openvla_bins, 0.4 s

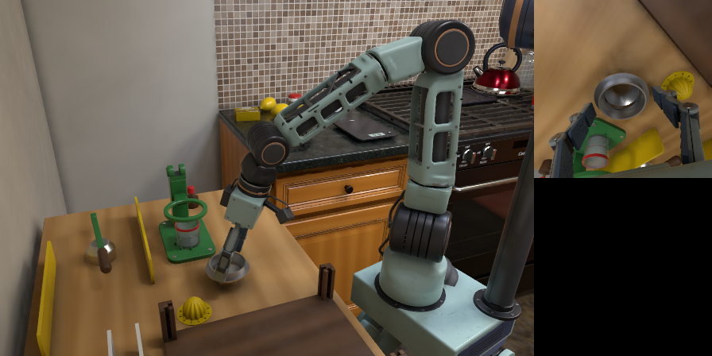R -80 172 927, -29 83 47, -24 42 -88, 98. Base. Camera 618, 1 -90 -43

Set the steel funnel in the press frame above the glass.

127 129 129 128 128 128 182 128 128 128
